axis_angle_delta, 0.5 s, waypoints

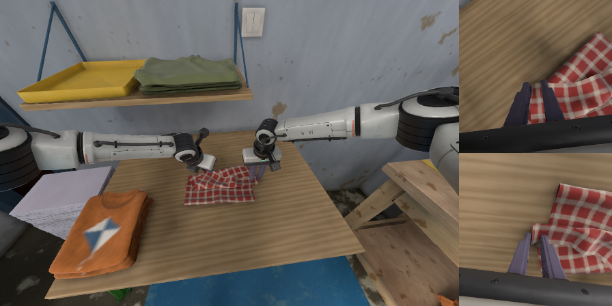R 548 -158 860, 13 0 -99, 0 100 0, 20. L 600 45 875, 44 -16 -88, -42 -91 -5, 22. Base. Head -6 43. Camera 152 -8 1379, 73 -7 -68, -10 -100 0

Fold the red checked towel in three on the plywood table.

right position: 0.0 0.0 0.0; rotation: -1.00 0.10 0.00 0.5; gripper: 0.7
left position: 0.0 0.0 0.0; gripper: 1.2
base: 0.0 0.0 0.0
